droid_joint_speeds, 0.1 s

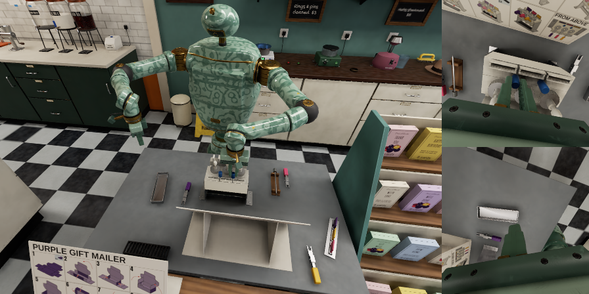R joints 92 38 -88 89 -127 110 60, 517 -207 245, 0 1 -100, -71 -71 0, 0. L joints 87 45 -93 99 113 -99 -80, 478 226 181, 0 0 -100, 26 -97 0, 14. Torso joints 385. Base. Camera 1064 404 858, -70 -28 -66, -38 93 1

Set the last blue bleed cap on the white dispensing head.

[0.00, 0.00, 0.00, 0.00, 0.00, 0.00, 0.00, 1.00, 0.00, 0.00, 0.01, 0.03, 0.00, -0.01, -0.05, 0.77, 0.000, 0.000, 0.000, 0.00]
